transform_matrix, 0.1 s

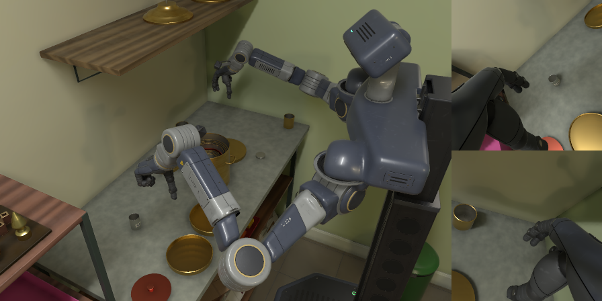R 629 -445 226, 1 2 -100, 85 -53 0, 75, tips 15 1 124, 24 92 126, 7 92 126, -10 40 66, -21 38 60. L 539 263 289, 0 0 -100, -97 25 0, 87, tips 15 4 125, 24 -98 126, 6 -98 125, -10 -40 66, -21 -39 60. Base. Camera 85 923 970, 30 -76 -58, -93 -35 -1
right matrix: 0.530 0.848 0.007 0.629 0.848 -0.530 0.019 -0.445 0.020 -0.004 -1.000 0.226; gripper: 0.075; thumb: 0.015 0.001 0.124; index: 0.024 0.092 0.126; middle: 0.007 0.092 0.126; ring: -0.010 0.040 0.066; little: -0.021 0.038 0.060
left matrix: -0.247 -0.969 -0.002 0.539 -0.969 0.247 -0.001 0.263 0.001 0.002 -1.000 0.289; gripper: 0.087; thumb: 0.015 0.004 0.125; index: 0.024 -0.098 0.126; middle: 0.006 -0.098 0.125; ring: -0.010 -0.040 0.066; little: -0.021 -0.039 0.060
base: 0.000 0.000 0.000

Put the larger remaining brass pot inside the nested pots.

right matrix: 0.530 0.848 0.007 0.629 0.848 -0.530 0.018 -0.444 0.019 -0.003 -1.000 0.226; thumb: 0.015 0.002 0.124; little: -0.021 0.039 0.059
left matrix: -0.248 -0.969 -0.002 0.539 -0.969 0.248 -0.002 0.264 0.003 0.001 -1.000 0.289; gripper: 0.088; thumb: 0.015 0.005 0.125
base: 0.014 -0.011 0.107
